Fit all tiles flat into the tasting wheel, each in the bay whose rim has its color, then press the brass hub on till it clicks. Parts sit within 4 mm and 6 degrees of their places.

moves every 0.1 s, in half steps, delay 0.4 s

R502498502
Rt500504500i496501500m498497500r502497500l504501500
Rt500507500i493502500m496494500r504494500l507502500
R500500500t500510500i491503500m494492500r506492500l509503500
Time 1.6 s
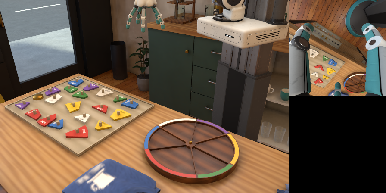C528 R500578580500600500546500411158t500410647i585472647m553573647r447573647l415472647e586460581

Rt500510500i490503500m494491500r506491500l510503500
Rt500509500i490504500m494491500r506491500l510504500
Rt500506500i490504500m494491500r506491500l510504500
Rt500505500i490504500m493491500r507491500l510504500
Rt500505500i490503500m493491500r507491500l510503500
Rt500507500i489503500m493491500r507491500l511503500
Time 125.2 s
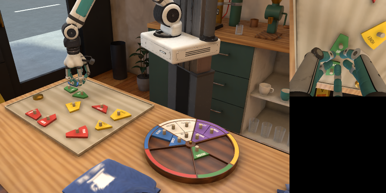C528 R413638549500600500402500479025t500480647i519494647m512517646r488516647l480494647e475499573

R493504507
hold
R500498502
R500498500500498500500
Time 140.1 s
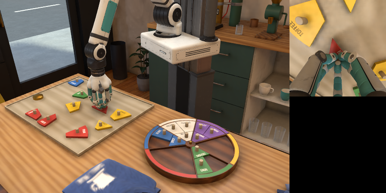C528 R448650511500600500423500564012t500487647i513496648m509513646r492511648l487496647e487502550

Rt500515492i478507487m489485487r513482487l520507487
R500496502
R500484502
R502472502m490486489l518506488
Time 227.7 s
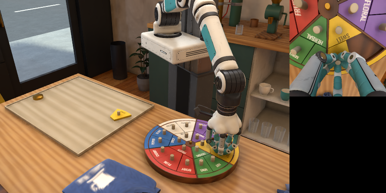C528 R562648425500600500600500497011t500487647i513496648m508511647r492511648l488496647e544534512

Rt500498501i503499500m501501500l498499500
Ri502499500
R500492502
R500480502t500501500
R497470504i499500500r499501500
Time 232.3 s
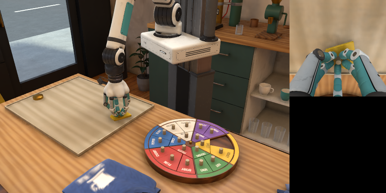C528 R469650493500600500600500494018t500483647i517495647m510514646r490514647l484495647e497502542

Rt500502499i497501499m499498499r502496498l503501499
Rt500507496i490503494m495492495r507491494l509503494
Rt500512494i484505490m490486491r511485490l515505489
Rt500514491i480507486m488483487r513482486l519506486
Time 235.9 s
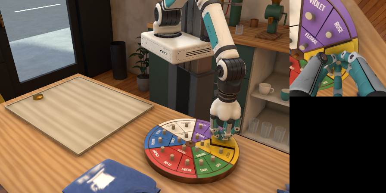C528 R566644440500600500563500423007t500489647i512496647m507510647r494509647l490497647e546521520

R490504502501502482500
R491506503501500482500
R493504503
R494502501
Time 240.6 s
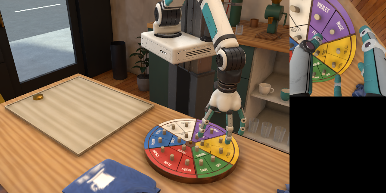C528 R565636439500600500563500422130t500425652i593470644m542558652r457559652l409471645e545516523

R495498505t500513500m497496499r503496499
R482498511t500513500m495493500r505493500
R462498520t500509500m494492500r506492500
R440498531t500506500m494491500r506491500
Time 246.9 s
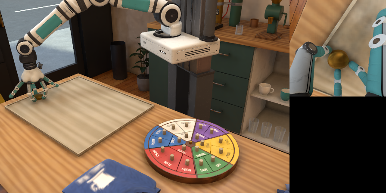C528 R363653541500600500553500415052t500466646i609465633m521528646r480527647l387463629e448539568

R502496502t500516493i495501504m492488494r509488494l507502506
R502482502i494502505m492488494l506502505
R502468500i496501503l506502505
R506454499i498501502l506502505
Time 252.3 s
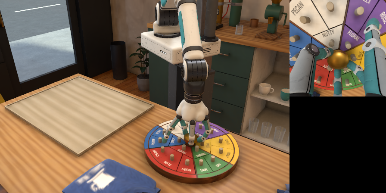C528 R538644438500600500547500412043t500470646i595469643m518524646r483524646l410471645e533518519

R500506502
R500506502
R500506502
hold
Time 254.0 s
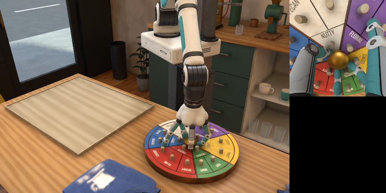C528 R538648438499600500547501412047t500468646i596469643m519526646r482525646l410471645e533521518

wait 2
R502492502
R502486502
R501478504
R499474504t500501500i514495489m499499500r500499500l481494486
R499476504t500505500i516495487m497496500r502496500
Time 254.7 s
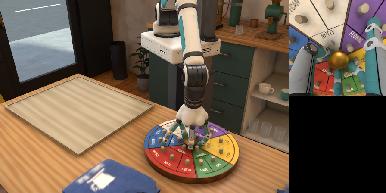C528 R538648438499600500547501412050t500467646i597468642m520527646r481527646l406470643e533521518

R499480504t500508500m495493500r505493500
Rt500505500m497496500r503496500
R502496502t500505500m497496500r503496500l498499498
Rt500505500m497496500r503496500
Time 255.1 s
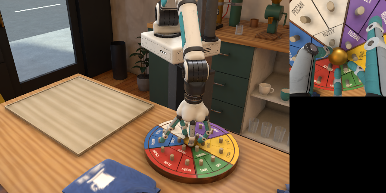C528 R538644438499600500547500412049t500467646i602467638m519527646r481526646l398467638e533519519

hold
Rt500505500m497496500r503496500
Rt500505500m497496500r503496500
Rt500505500m497496500r503496500
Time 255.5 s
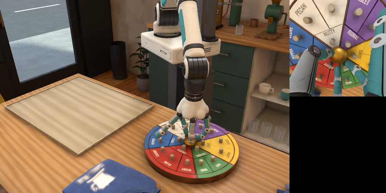C528 R538642438499600500547501412036t500475646i610464632m515521646r485521646l387464630e533518520

Rt500505500m497496500r503496500
Rt500505500m497496500r503496500
Rt500505500m497496500r503496500
Rt500505500m497496500r503496500
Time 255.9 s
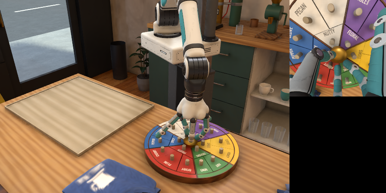C528 R538642438499600500547501412024t500481647i610464631m512517647r488517647l387464629e533518520

Rt500505500m497495500r503495500
Rt500505500m497495500r503495500
Rt500505500m496495500r504495500
Rt500505500m495495501r505494501
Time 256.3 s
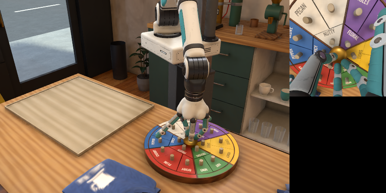C528 R538642438499600500547501412013t500487647i611464631m509512647r491512647l387464629e533518520

Rm495494501r505494501
R500498502t500505498i501499498m495495496r505495496l501500501
R500502502t500510494i499500501m492491493r509490493l504501504
R500508502t500510494i494502505m492492494r509492494l506502505
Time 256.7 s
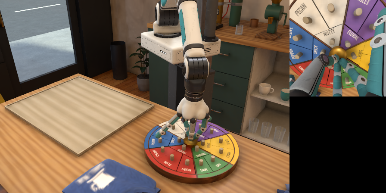C528 R538642438499600500547501412002t500493647i611464631m507508648r493508648l387464629e533518520

R500510502t500505498i494502505m494496498r506495498l506502506
R499510504t500504498i496501503l505502504
R499514504i498501501m495496497r505497497l505502504
R499518504t500504497i500501500m495497497r505497497l504501503
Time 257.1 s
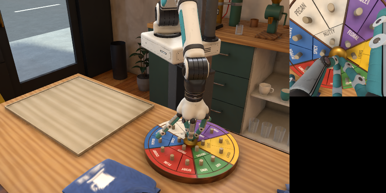C528 R538643438499600500547501412000t500495647i609464633m506505649r494505649l389464631e533518520

R499520504i500501500
R499522506i499500501m495497498
Ri498500501m495498498
Rr505499498
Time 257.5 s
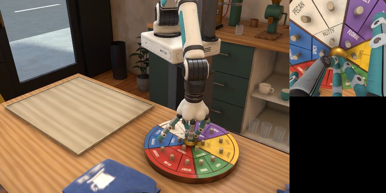C528 R538643438500600499547500412000t500493648i604466637m506504649r494503649l396466636e533518519

R497514508t500505497
R497504508r505500499
R499496508
R499488506t500504497m496498498r504499498
Rt500496500i502499498m500504500r500505500l498499498
Rt500482501i507498495m509516501r491517501l493498495
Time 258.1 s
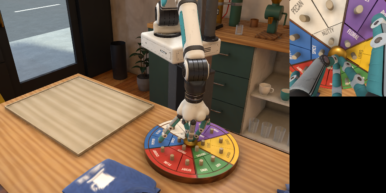C528 R538643438500600499547500412000t500492647i602467638m506503649r494503649l397466638e533519519

Rt500472500i509497493m514523499r487523499l490497492
Rt500478499i509497493m514521497r486522499
Rt500485499r490515497
Rt500494500r495507498
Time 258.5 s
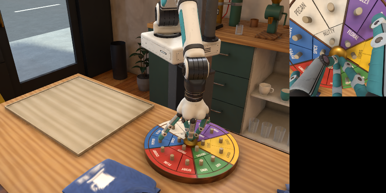C528 R538642438499600500547500412000t500492646i602467637m507505649r494505649l397466638e533518520

Rm502503500
Rt500499500m500501500
R500504502t500501500
R500510502m499500500r500499500
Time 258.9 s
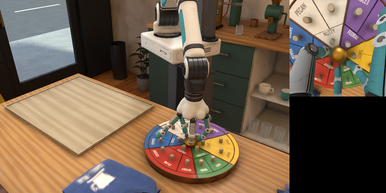C528 R538642438499600500547501412049t500467646i612463630m520526647r481527648l388464630e533518520

R500516502
R500518502
R499516504
R499512504
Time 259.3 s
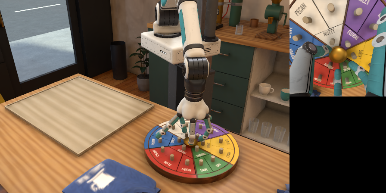C528 R538643438499600500547501412055t500464647i613463629m521528647r479529647l388463630e533518520

R502510502
R502506502
hold
hold
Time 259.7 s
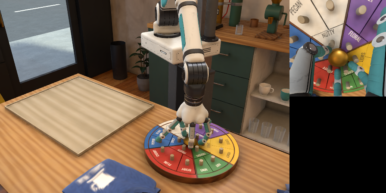C528 R538646438499600500547501412054t500465647i613463629m521528647r479528647l388463630e533520518

Rt500502500m500498500r501498500
Rt500505500m498496500r503496500
Rt500505500r503496500
Rt500505500m498496500r503496500
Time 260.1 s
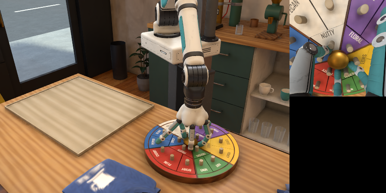C528 R538648438499600500547501412054t500465647i613463629m520529647r479528647l388463630e533521518

Rt500501500m497495500r501499500
Rt500504499m499497499r502497499
Rt500509496i497501503m496493497r505493497l502501502
Rt500514494i494502506m494490495r508490495l506502505
Ri493503506r508490495l507502506
R500496502t500514494i493502506m493489495r508489495l507502505
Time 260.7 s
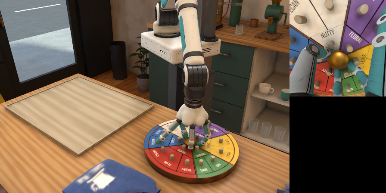C528 R538648438499600500547500412047t500469647i613463629m518526647r481525647l388463630e533521518

R500494502i494502505l506502505
R500492502i494502505l506502505
Rm493490495l506502504
hold
hold
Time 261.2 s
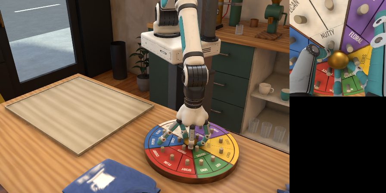C528 R538648438499600500547500412044t500471646i606466635m518525647r483524647l394465635e533521518

R500490502t500507498m496495498r504495498l498500499
Rt500499500i501500499m500499500r500499500l497499499
Rm500501500r499500500
Rm500500499r500500499
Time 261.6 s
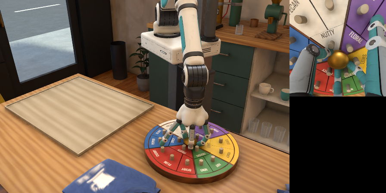C528 R538648438499600500547501412044t500471647i600467640m518525647r483524647l402468641e533521518

R501496504t500500499m500500499r500501499
Ri500500501m501501500r499501500
Rt500497500i500499500m502502500r498503500
Rt500497500
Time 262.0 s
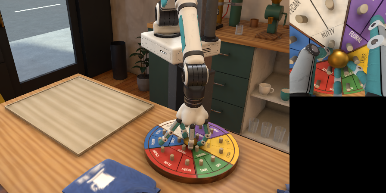C528 R538647438499600500547500412047t500468647i600468640m519527647r482525647l399467639e533521518

Rt500498500
Ri501500499
R500496502
R500490502
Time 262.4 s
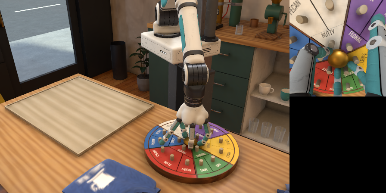C528 R538647438499600500547501412050t500467647i601467639m520528647r481526647l401468641e533520518

R500482502
R501476504i508498494l496498497
R501462508i508498494m500499500l493498494
R501438516i513496489l494498495
R502416525t500496500m502502500r498503500l490497492
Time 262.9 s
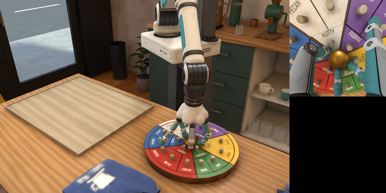C528 R538647438499600500547501412053t500466646i597468642m520529647r480528647l401468641e533520518

R505404531t500493500i508497493m504505500r496506500l490497491
R507398535t500490500m506508500r494508500
R506394537t500489500i504499497m507509500r493509500l493498494
R504390537t500489500m507510500r493510500l495498495
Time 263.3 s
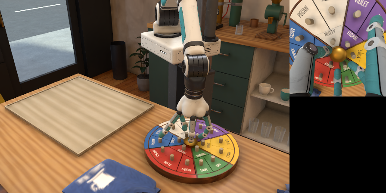C528 R538638440499600500547500412053t500466646i601467639m521528647r480528647l398467638e533515522

R504390537t500489500i505498496m507510500r493510500
R504390537t500488500m507510500r493510500l496499497
R504390537t500488500i504499496m507510500r493510500
R504392537500500498500t500488500i504499496m507510500r493510500
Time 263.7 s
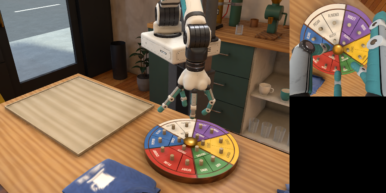C528 R539617447499600500547500412071t500456647i605466636m526535647r475535647l392465633e533501534

R505394535t500489500m507510500r493510500
R503408531t500489500i502499498m507510500r493510500
R504428525t500492500
R501452516
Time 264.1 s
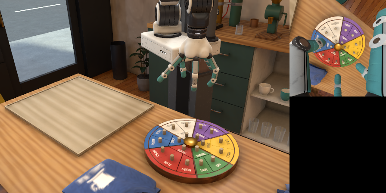C528 R540593454499600500547500412099t500442647i609465633m534546647r466546647l388464630e532491549

R500472510i504499496r499502499
R499488506
hold
hold
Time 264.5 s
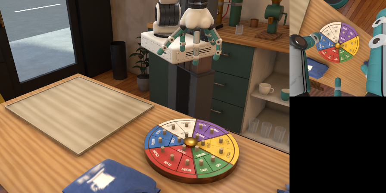C528 R541572461500600499547499412127t500428647i609465633m542558647r458558647l387464629e531485561

hold
hold
hold
hold
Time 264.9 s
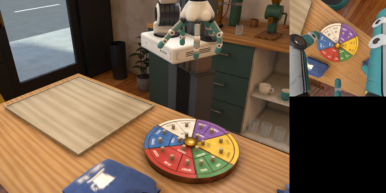C528 R541570462500600500547500412129t500427647i609465633m543559647r458559647l387463629e531485561

hold
hold
hold
hold
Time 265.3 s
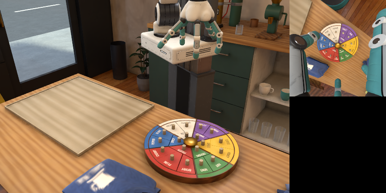C528 R541570462500600500547500412129t500427647i609465633m543559647r457559646l387463629e531485561

hold
hold
hold
hold
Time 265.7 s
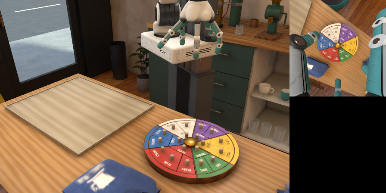C528 R541570462500600500547500412129t500427647i609465633m543559647r457559646l387463629e531485561

done
